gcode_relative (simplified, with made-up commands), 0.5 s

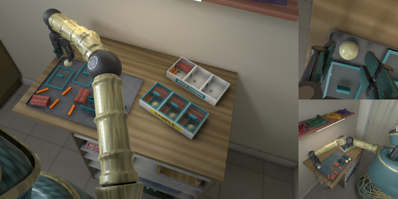R 870 292 66, -1 1 -100, -16 -99 0, 56. Base. Camera 43 -258 954, 58 5 -82, 16 -99 5

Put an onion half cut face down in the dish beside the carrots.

G91 G1 X0.8 Y-0.8 Z-30.0 A0.0 B0.0 C0.0 S56.2
